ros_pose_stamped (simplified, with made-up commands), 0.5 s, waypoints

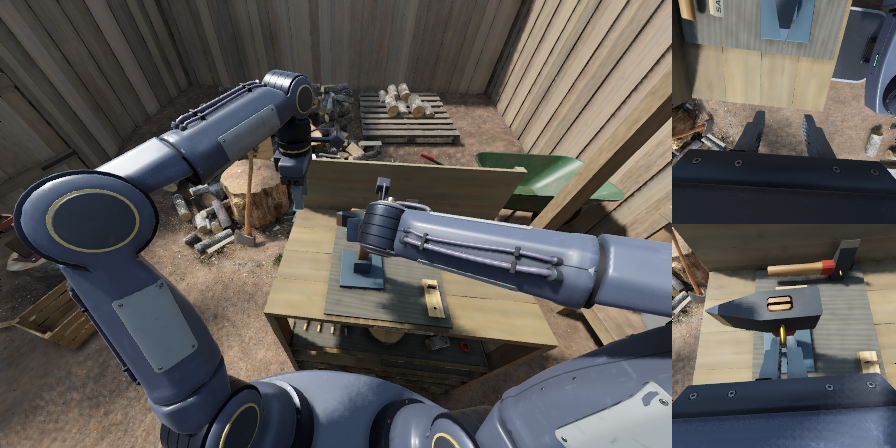R 437 -31 248, 65 3 -76, 4 -100 0, 6. L 470 140 321, 0 1 -100, -100 -3 0, 45. Base. Camera 52 9 664, 70 8 -71, 11 -99 0
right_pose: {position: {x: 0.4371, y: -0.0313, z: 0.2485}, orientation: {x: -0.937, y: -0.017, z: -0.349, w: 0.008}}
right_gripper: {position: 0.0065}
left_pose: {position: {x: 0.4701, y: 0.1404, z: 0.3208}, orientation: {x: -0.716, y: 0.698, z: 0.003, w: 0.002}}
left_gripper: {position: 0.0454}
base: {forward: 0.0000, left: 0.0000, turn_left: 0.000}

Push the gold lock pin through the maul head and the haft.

right_pose: {position: {x: 0.4468, y: -0.0314, z: 0.2479}, orientation: {x: -0.937, y: -0.017, z: -0.348, w: 0.007}}
right_gripper: {position: 0.0000}
left_pose: {position: {x: 0.4703, y: 0.1403, z: 0.3207}, orientation: {x: -0.716, y: 0.698, z: 0.003, w: 0.002}}
base: {forward: 0.0000, left: -0.0001, turn_left: 0.000}
